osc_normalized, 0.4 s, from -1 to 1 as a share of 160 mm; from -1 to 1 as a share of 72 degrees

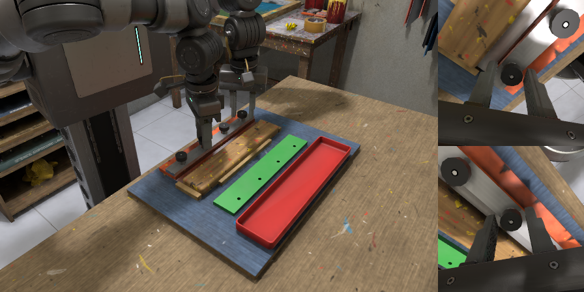R 404 59 61, -1 0 -100, -92 39 1, 35. L 383 208 61, 0 0 -100, -80 -60 0, 34. Camera 904 -339 507, -60 54 -59, 67 74 -2

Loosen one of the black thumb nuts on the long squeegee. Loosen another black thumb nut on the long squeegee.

[0.002, 0.001, -0.002, 0.002, -0.002, 0.258, 1.00, 0.004, 0.001, -0.002, -0.001, 0.002, 0.259, 1.00]
